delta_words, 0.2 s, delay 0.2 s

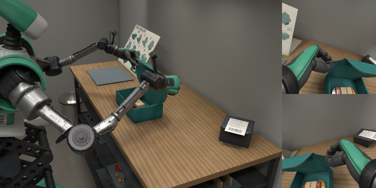R 122 482 1153, -11 55 83, 99 1 13, 0, tips 15 38 124, 21 51 125, 4 53 125, -13 53 122, -28 51 110. L -9 486 1432, 56 56 -61, -73 -2 -68, 0, tips 15 -37 124, 21 -50 125, 4 -51 125, -13 -52 122, -28 -49 109. Base. Camera 1452, 0 42 91, 100 -1 0

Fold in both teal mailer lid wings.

R left 25 away 5 cw 21t501511496i499495498m500498499r501496498l500500500 L left 13 down 1 near 22 ccw 21t501487496i499506498m500503499r501505498l500499501 B500500500
